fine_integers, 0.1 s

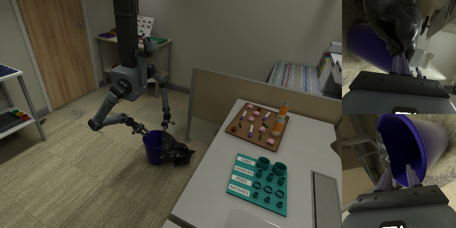R 158 -33 325, 72 27 -64, -60 -22 -77, 40. L 256 152 251, 27 -92 -28, 8 -27 96, 2. Base. Camera 915 -1366 1581, -30 77 -56, 92 39 4
15838,-3295,32456,-19205,13393,-6267,3973,25620,15242,25117,18446,2636,1973,162,0,0,0

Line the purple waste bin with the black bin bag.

18730,-4172,32018,-19008,12951,-6369,3973,25621,15239,25121,18446,2624,1981,0,1,3,0
